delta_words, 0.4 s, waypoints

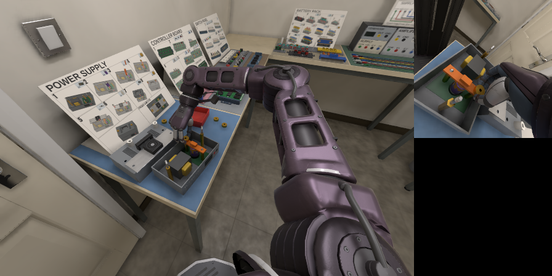R -77 400 389, 0 100 0, -54 0 -84, 19, tips 13 23 104, 20 54 105, 5 54 105, -9 36 47, -18 35 43. Base. Head -31 46. Camera 483, 0 72 70, 100 0 0

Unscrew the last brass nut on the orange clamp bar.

R right 1 up 8 away 1 cw 47 open 4t501498500i501503500m501503500r500499500l501499500 B500500500
